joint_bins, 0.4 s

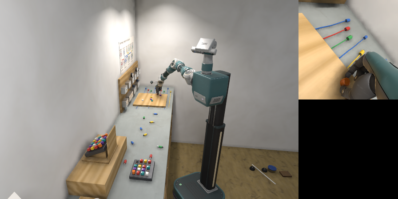R joints 59 106 -128 57 95 -20 72, 20 -845 37, 0 1 -100, -23 -97 0, 10, tips 15 29 124, 15 65 126, 6 43 74, -10 40 66, -21 39 59. Torso joints 776. Base. Camera 979 1096 866, -37 -84 -39, -91 40 0

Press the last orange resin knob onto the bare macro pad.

128 128 128 128 128 128 128 0 128 130 127 128 123 127 128 128 128 128 128 128 128 128 128 128 128 128 128
